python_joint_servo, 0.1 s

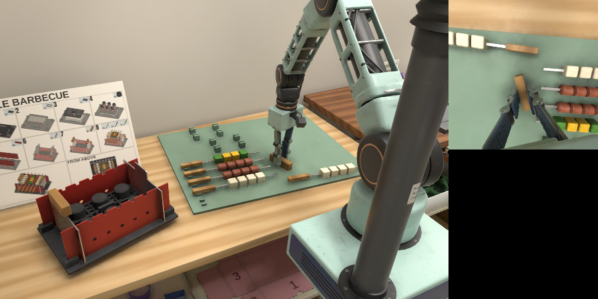R joints 11 45 -2 99 2 36 -28, 528 -107 878, -1 0 -100, -25 97 0, 19. Torso joints 420. Base. Camera -366 534 1575, 76 -37 -53, -43 -90 1
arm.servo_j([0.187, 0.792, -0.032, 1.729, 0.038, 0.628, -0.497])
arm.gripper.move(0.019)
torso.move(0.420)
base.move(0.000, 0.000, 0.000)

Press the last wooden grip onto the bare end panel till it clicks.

arm.gripper.move(0.000)
